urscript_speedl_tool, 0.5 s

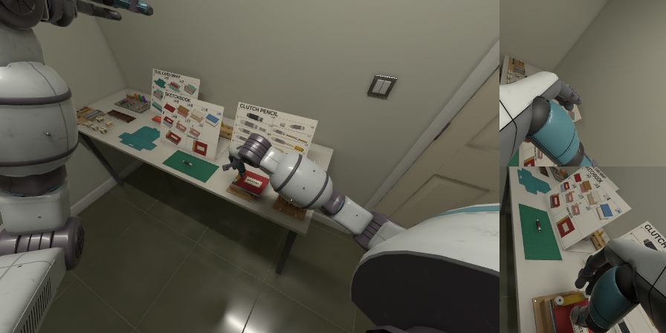R -46 596 555, 0 100 9, -37 -8 92, 30, tips 21 32 153, 34 83 154, 9 83 155. L -276 57 550, 59 30 75, 79 -4 -61, 119, tips 21 14 152, 30 -130 154, 6 -130 154. Base. Head -22 46. Camera 749, 0 72 69, 100 0 0

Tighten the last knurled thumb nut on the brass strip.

speedl(in_tool([0.037, -0.065, -0.043, -0.16, -0.14, 0.99]), a=5) # right
rq_move(190) # right
set_thumb([0.000, 0.000, 0.000]) # right
set_index([0.000, 0.000, 0.000]) # right
set_middle([0.000, 0.000, 0.000]) # right
speedl(in_tool([0.000, 0.000, 0.000, 0.00, 0.00, 0.00]), a=5) # left
rq_move(0) # left
set_thumb([0.000, 0.000, 0.000]) # left
set_index([0.000, 0.000, 0.000]) # left
set_middle([0.000, 0.000, 0.000]) # left
set_base([0.000, 0.000, 0.000])
set_head([0.00, 0.00])
